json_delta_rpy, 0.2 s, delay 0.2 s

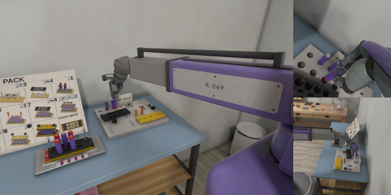R 813 131 922, 0 0 -100, 100 -3 0, 10, tips 16 34 122, 24 60 122, 7 58 123, -8 30 71, -16 30 62. Base. Camera -9 408 1317, 79 -45 -42, -50 -87 0

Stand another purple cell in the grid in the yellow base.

{"arm": {"position": {"x": -25.8, "y": 31.8, "z": 7.7}, "grip": 0.00, "thumb": {"thumb_x": 0.0, "thumb_y": 2.2, "thumb_z": -0.6}, "ring": {"ring_x": 0.1, "ring_y": -0.3, "ring_z": -1.1}, "little": {"little_x": -0.7, "little_y": 1.1, "little_z": -1.6}}}
